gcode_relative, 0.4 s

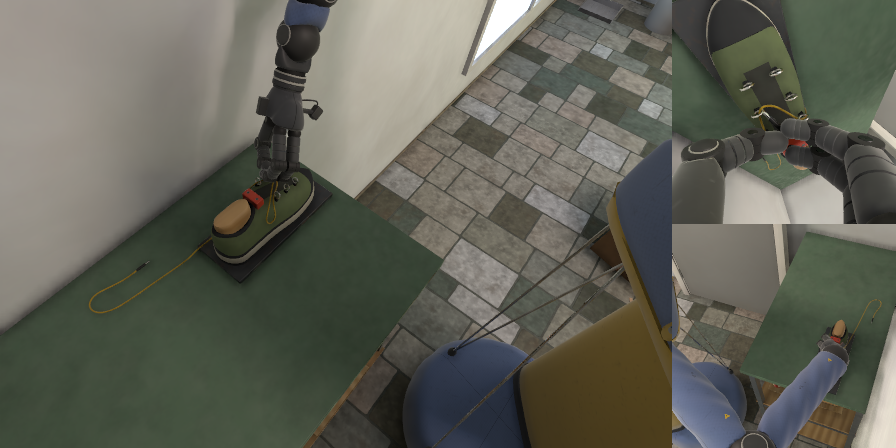R 706 -311 133, 20 53 -83, -50 78 37, 0, tips 0 -7 158, 15 6 160, -15 12 159. Base. Camera 585 218 792, -2 -54 -84, -100 -4 5

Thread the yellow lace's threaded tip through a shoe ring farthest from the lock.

G91 G1 X-9.5 Y-16.2 Z-6.2 A11.3 B-9.2 C-4.8 S0.2
